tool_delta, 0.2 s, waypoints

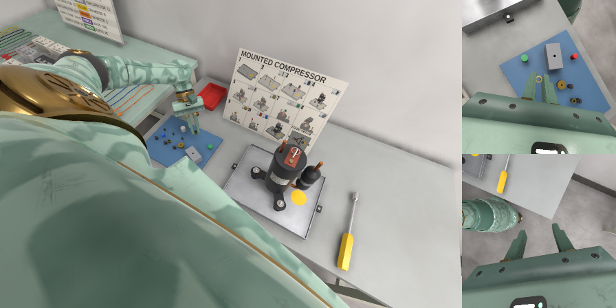R 564 350 -202, -5 95 32, 99 1 11, 52. L -143 574 455, 17 85 -50, -95 0 -32, 12. Base. Head 44 59. Camera 665, 0 86 51, 100 0 0

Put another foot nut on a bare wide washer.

R500500500 L537472510506501491488 B500500500 E499500
